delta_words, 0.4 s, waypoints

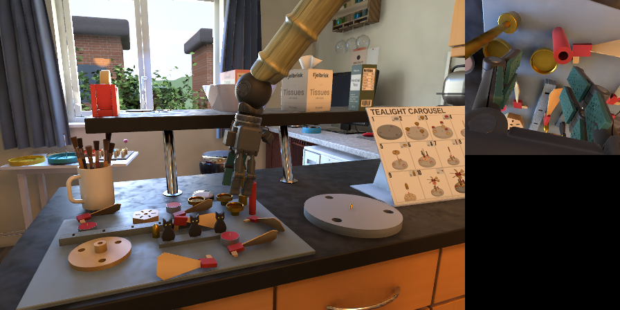R 10 223 699, -17 98 -4, 28 0 -96, 62. Base. Camera 311, 0 21 98, 100 0 0

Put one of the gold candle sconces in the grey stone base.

R left 1 down 46 near 2 tipaway 0 close 6 B500500500
